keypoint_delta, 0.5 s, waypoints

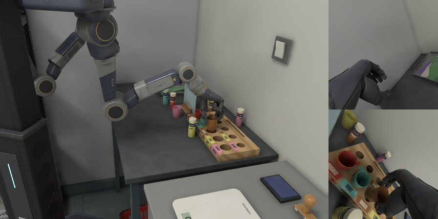R 212 501 954, 13 96 -25, 90 0 44, 38, tips 15 18 124, 24 72 125, 6 72 125, -10 42 56, -22 42 51. L -249 339 1373, 31 89 34, -20 41 -89, 28, tips 15 -25 125, 21 -68 126, 4 -68 125, -12 -69 121, -27 -71 109. Base. Camera 1451, 1 44 90, 100 -3 0

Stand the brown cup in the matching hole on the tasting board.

R501508500514499506488499493t500511499i499496499m500495499r500500500l501499501 L500500500499502496501498504t499501500i500500500m500500500r500500500l500500500 B500500500
